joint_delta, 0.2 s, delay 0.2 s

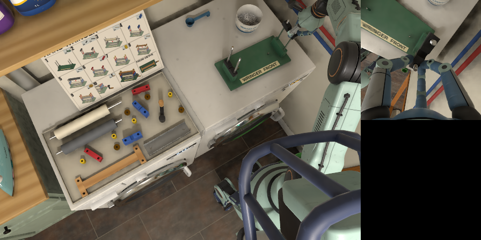R joints 42 34 77 14 58 41, 466 -379 178, 16 3 -99, 2 -100 -3, 9, tips 0 -25 146, 2 5 143, -5 5 144. Torso joints 287. Base. Camera 133 353 1125, 25 -14 -96, -50 -86 0

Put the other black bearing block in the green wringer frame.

R530473628667345331491t500515494i489490491m515490489 B500500500
